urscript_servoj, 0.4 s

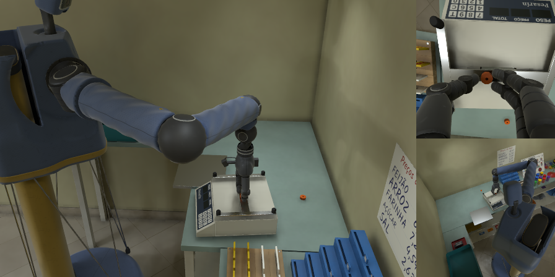R joints 107 76 -118 117 -78 -2 66, 579 -536 131, 1 0 -100, 44 90 1, 24, tips 0 -24 177, 15 22 178, -15 23 178. Torso joints 746. Base. Camera -78 -1553 1048, 39 78 -49, 89 -45 -1
servoj([1.8761, 1.3300, -2.0678, 2.0455, -1.3547, -0.0360, 1.1469])
rq_move(214)
set_thumb([0.000, -0.024, 0.177])
set_index([0.015, 0.022, 0.178])
set_middle([-0.015, 0.023, 0.178])
set_torso([0.746])
set_base([0.000, 0.000, 0.0000])

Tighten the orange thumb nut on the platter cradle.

servoj([1.8996, 1.3221, -2.0972, 2.0430, -1.3470, -0.0349, 0.3521])
rq_move(213)
set_thumb([0.000, -0.024, 0.176])
set_index([0.015, 0.023, 0.179])
set_middle([-0.015, 0.022, 0.178])
set_base([0.000, 0.000, 0.0003])
